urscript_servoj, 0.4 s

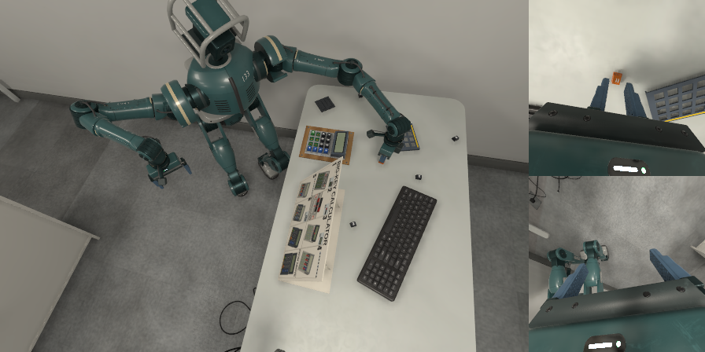R joints 25 113 -15 133 -66 85 -146, 277 -365 186, 0 0 -100, 0 -100 0, 110. L joints 84 46 -88 51 88 -86 32, 578 434 46, 0 0 -100, -46 89 0, 28. Torso joints 265. Base. Camera 942 -200 1134, -45 13 -88, 48 87 -12
servoj([0.4414, 1.9731, -0.2533, 2.3188, -1.1593, 1.4787, -2.5508]) # right
rq_move(0) # right
servoj([1.4680, 0.8037, -1.5346, 0.8850, 1.5417, -1.4985, 0.5605]) # left
rq_move(189) # left
set_torso([0.265])
set_base([0.000, 0.000, 0.0000])

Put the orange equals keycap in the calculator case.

servoj([0.4422, 1.9729, -0.2553, 2.3195, -1.1603, 1.4776, -2.5508]) # right
servoj([1.4401, 0.8038, -1.5642, 0.8884, 1.5519, -1.4390, 0.5645]) # left
set_base([0.000, 0.000, -0.0001])
